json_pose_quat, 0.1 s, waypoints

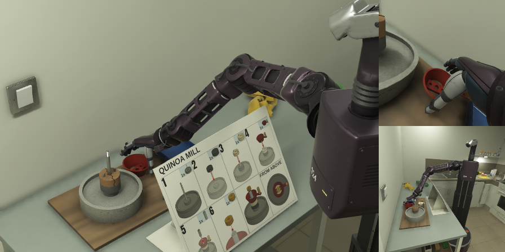R 448 -561 46, 30 4 -95, 66 -73 18, 81, tips 12 -15 101, 18 97 100, 3 93 103, -11 92 100, -24 86 87. Base. Camera 577 884 1175, -16 -81 -57, -98 19 1
{"arm": {"position": [0.448, -0.561, 0.046], "rotation": [0.037, 0.918, 0.365, 0.149], "gripper": 0.081, "thumb": [0.012, -0.015, 0.101], "index": [0.018, 0.097, 0.100], "middle": [0.003, 0.093, 0.103], "ring": [-0.011, 0.092, 0.100], "little": [-0.024, 0.086, 0.087]}, "base": [0.000, 0.000, 0.000]}

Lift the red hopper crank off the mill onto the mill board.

{"arm": {"position": [0.452, -0.550, 0.079], "rotation": [0.037, 0.918, 0.365, 0.147], "gripper": 0.068, "thumb": [0.013, 0.007, 0.107], "index": [0.017, 0.083, 0.106], "middle": [0.003, 0.082, 0.106], "ring": [-0.010, 0.090, 0.101], "little": [-0.023, 0.084, 0.088]}, "base": [0.000, -0.001, 0.001]}
